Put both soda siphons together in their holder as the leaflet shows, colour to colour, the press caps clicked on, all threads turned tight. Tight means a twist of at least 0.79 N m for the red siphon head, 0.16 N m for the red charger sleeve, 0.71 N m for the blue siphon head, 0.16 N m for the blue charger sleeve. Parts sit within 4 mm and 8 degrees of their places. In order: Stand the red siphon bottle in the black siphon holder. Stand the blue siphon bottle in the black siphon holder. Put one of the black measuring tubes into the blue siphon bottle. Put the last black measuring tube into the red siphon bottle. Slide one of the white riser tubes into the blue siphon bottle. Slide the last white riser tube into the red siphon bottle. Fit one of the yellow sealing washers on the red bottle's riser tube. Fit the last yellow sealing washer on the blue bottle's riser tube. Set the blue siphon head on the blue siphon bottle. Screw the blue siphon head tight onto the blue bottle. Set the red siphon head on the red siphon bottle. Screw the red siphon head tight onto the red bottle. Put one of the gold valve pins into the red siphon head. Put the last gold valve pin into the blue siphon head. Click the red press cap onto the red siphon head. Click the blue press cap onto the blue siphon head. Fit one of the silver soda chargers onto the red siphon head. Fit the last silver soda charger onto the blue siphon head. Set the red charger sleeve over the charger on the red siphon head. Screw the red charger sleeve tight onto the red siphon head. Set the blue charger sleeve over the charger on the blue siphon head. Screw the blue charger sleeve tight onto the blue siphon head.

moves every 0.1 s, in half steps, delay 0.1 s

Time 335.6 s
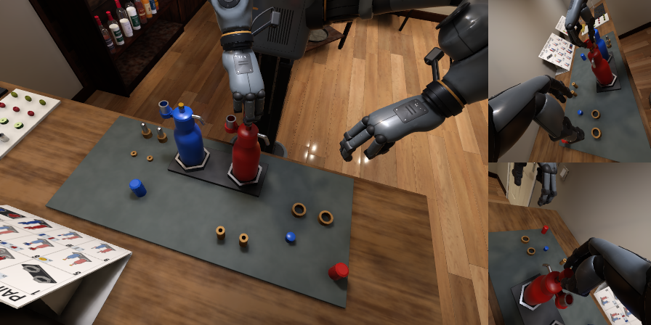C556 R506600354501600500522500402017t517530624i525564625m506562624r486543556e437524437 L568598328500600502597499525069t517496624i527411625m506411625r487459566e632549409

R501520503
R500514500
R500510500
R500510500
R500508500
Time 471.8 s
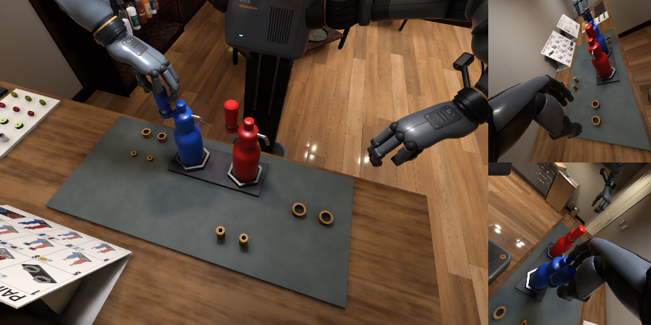C556 R452599369498600498599501486049t517514624i526579625m506580625r487541566e409548453 L580597325501600501597499525048t517485624i526421624m506421625r487460566e636557409

R502500501503426499500e525506434
R504500502502442501500
R504498502502460501500
hold
R499500502503496499500
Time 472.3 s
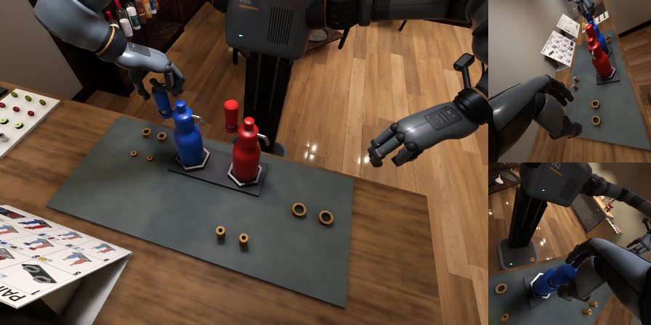C556 R453599369500600499592501538049t517514624i526579625m506580625r487541566e413549442 L580597325501600501597499525048t517485624i526421624m506421625r487460566e636557409

hold
R500500500500500500500
R500500500t500504500i500496500m500495500
Rt500505500i500495500
Rm500495500
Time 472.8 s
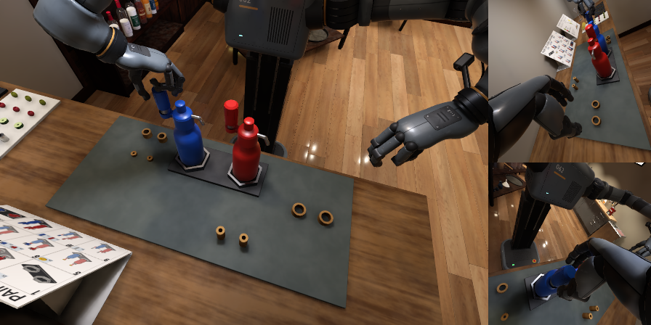C556 R453599370500600500592500540047t517515624i526578625m506579625r487541566e413549441 L580597325501600501597499525048t517485624i526421624m506421625r487460566e636557409

Rt500504500i500495500m500495500
Rt500504500i500495500m500495500
Rt500504500i500495500m500495500
Rt500504500i500495500m500495500
Rt500505500i500495500m500495500
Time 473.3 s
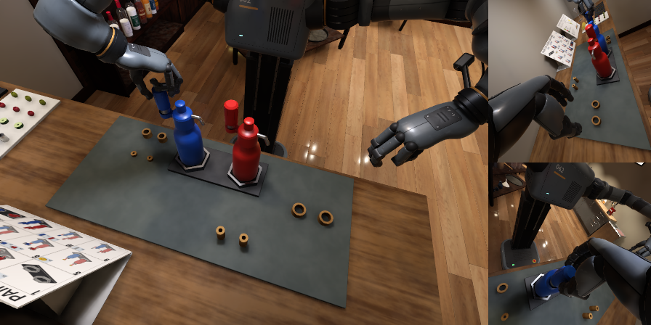C556 R453599370500600500592500540031t517522624i526570625m506569625r487541566e413549441 L580597325501600501597499525048t517485624i526421624m506421625r487460566e636557409

Rt500505500i500495500m500495500
Rt499500500i500501500m500495500
Rt500504499i500498499m500499499
Rt501514496i499493498m500495497r500500499
Rt502522494i499489497m500492496r500500497
hold
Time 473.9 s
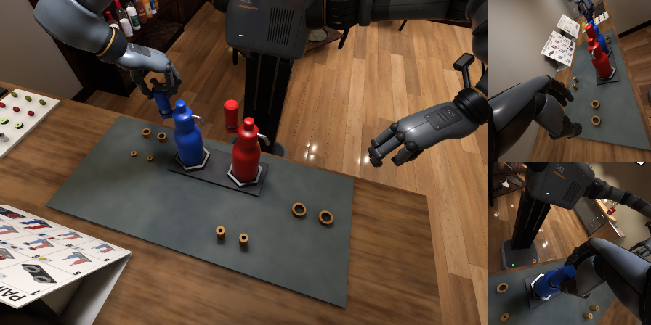C556 R453599370500600500592500540025t517524624i525567624m506565624r487541566e413549441 L580597325501600501597499525048t517485624i526421624m506421625r487460566e636557409

R502500501500506500500t501519495r500500497
R502500501500522500500r500500497
R500500500500544500500t502519495
R500500500500566500500r500500497e480488557
R499500502500582500500
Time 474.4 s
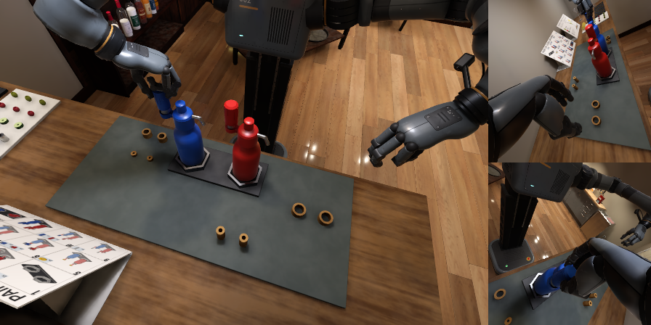C556 R453599369500600500598500517024t516525623i525567624m506565624r487541561e411549445 L580597325501600501597499525048t517485624i526421624m506421625r487460566e636557409

R499500502498592499500t503520495m500491497r500501497
R500500500497596501500t504523493i499489497m500490496e484488583
R500500500500598500500t504525492i499487496m500489496r500501498
R500500500500596500500t504526491r500501498
R500500500498592499500i499486496m500488495
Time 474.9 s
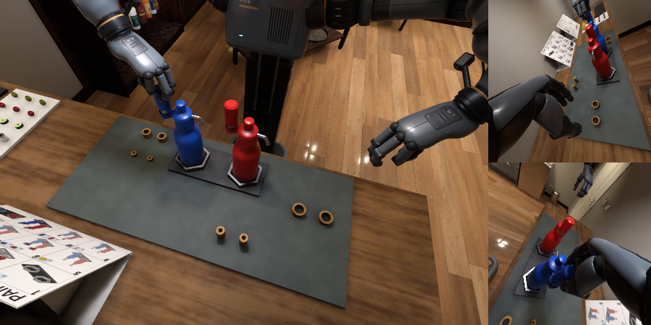C556 R452600370499600501576502435024t516526623i525567624m506565624r487542557e407546466 L580597325501600501597499525048t517485624i526421624m506421625r487460566e636557408

R500500500497590501500t504526492r500501499
R500500500499590502500
R500500500499590502500e505490498
R500500500499594502500
R500500500499596502500
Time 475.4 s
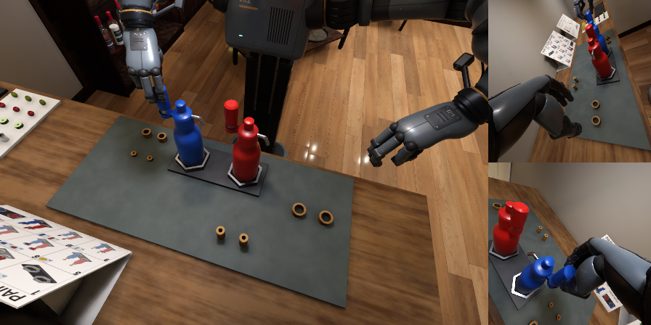C556 R452600370499600502502502400024t516526623i525567624m506565624r486543556e406546473 L580597325501600501597499525048t517485624i526421624m506421625r487460566e636557408

R500500500499598502500
R500500500502600501500e536456426
R501500498502600501500
R501500498501600503500
R502500501503600504500e560462419
